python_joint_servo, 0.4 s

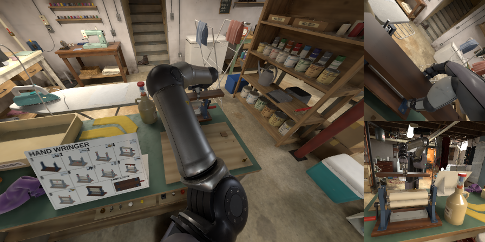R joints 128 17 -77 90 -86 49 106, 367 -618 278, 6 -6 -100, 72 -69 8, 53, tips 12 7 104, 20 72 105, 5 72 105, -8 36 47. Torso joints 827. Base. Head -56 46. Camera 96 -70 681, 39 -58 -72, -83 -56 0
arm.servo_j([2.230, 0.295, -1.338, 1.564, -1.499, 0.854, 1.847])
arm.gripper.move(0.053)
arm.move_thumb(0.012, 0.007, 0.104)
arm.move_index(0.020, 0.072, 0.105)
arm.move_middle(0.005, 0.072, 0.105)
arm.move_ring(-0.008, 0.036, 0.047)
torso.move(0.827)
base.move(0.000, 0.000, 0.000)
head.move(-0.973, 0.797)

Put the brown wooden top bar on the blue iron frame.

arm.servo_j([2.042, 0.481, -1.341, 0.992, -1.646, 0.885, 2.303])
arm.gripper.move(0.038)
arm.move_thumb(0.014, 0.032, 0.101)
arm.move_index(0.019, 0.059, 0.104)
arm.move_middle(0.005, 0.060, 0.103)
